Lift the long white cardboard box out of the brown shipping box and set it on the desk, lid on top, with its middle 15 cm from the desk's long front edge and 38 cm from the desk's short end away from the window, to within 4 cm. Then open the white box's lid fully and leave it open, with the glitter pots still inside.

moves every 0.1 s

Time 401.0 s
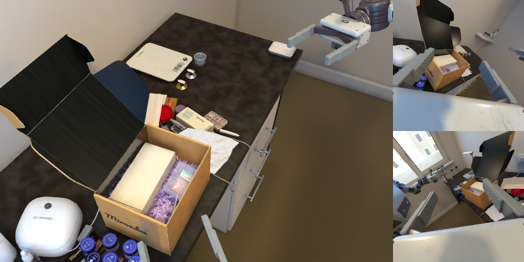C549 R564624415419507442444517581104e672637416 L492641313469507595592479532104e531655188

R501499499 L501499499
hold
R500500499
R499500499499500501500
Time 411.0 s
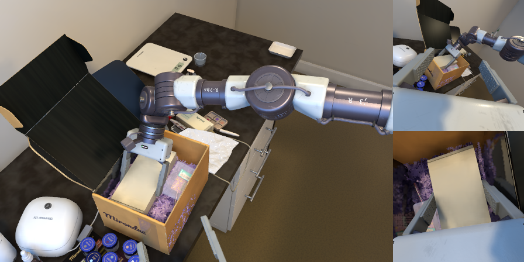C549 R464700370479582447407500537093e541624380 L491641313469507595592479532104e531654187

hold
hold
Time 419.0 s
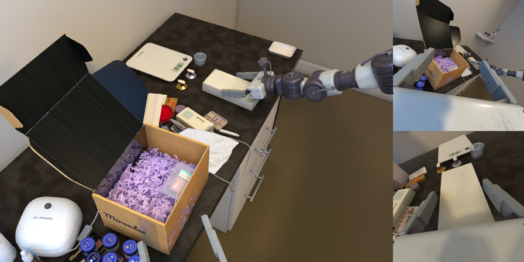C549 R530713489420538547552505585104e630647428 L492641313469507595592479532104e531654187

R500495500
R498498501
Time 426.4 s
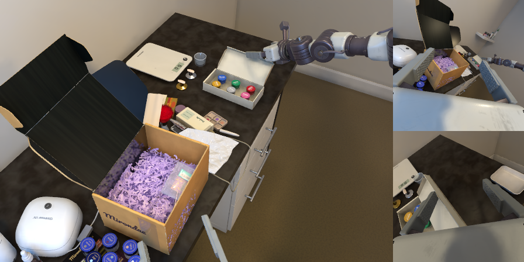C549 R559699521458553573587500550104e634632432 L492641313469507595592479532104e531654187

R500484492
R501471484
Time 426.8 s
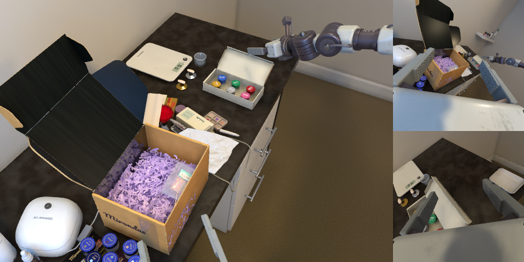C549 R560690516458554573587500550104e641627432 L492641313469507595592479532104e531655187

R522466471494500496500
R529469468493500495500
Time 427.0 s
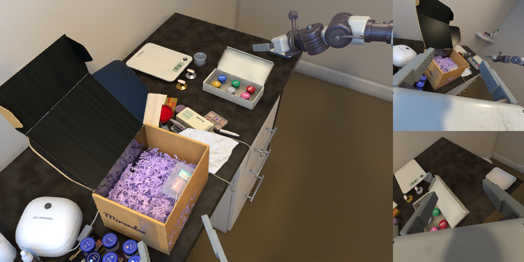C549 R563685511459556572587500549104e647621432 L492641313469507595592479532104e531655187

R533470467492500495500
R532471468491500496500
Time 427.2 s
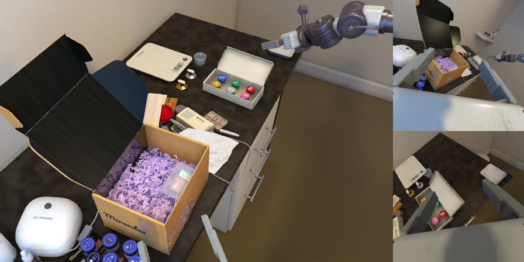C549 R570677504462562568587499549104e654616430 L492641313469507595592479532104e531655187

R521481479
R509493491
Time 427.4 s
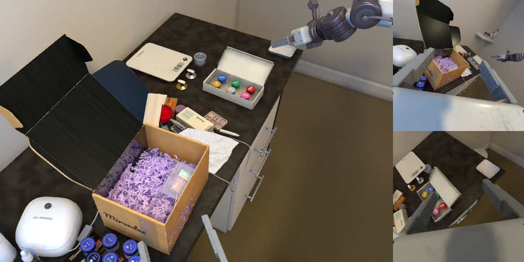C549 R576673499463566565587500549104e659612428 L492641313469507595592479532104e531655187

R501500498499500499500
hold
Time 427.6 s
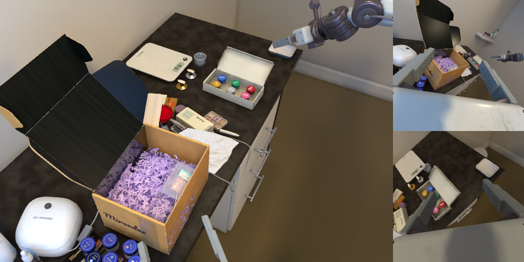C549 R576673498463566565587500549104e659612428 L492641313469507595592479532104e531655187

hold
hold
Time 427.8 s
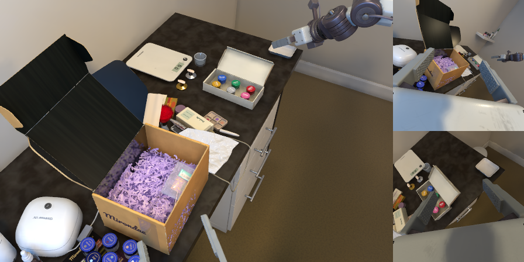C549 R576673499463567565587500549104e659613428 L491641313469507595592479532104e531655187

hold
hold
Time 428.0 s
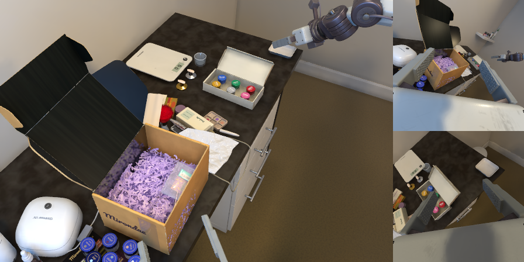C549 R576673498463567565587500549104e659612428 L492641313469507595592479532104e531655187

hold
hold
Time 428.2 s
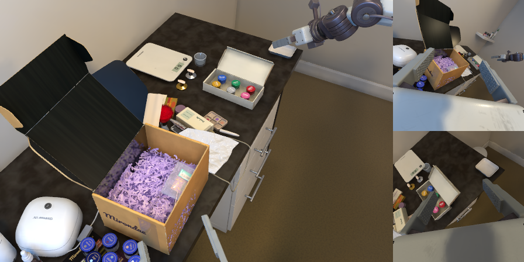C549 R576673498463567565587500549104e659613428 L492641313469507595592479532104e531655187

hold
hold
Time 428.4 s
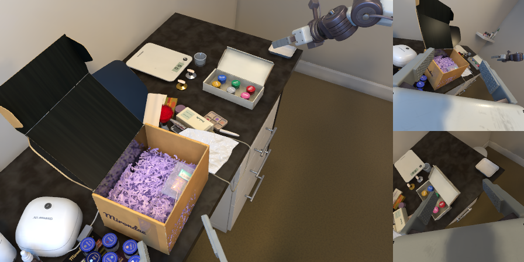C549 R576673499463567565587500549104e659613428 L492641313469507595592479532104e531655187

hold
hold
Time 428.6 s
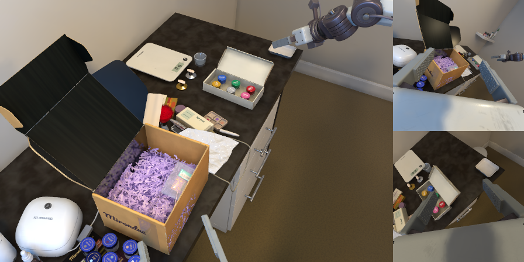C549 R576673498463567565587500549104e659613428 L492641313469507595592479532104e531655187

done
